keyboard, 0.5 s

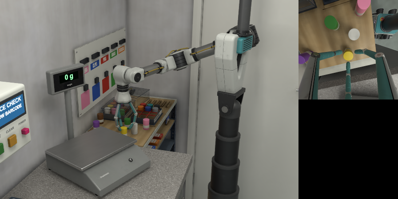R -131 806 1764, 0 100 0, 47 0 -88, 47, tips 0 -30 199, 27 15 199, -25 14 200. Base. Camera 878, 0 35 94, 100 0 0

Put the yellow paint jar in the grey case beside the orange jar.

> f5 x18 thumb 0 9 0 index -7 -3 0 middle 9 -5 0
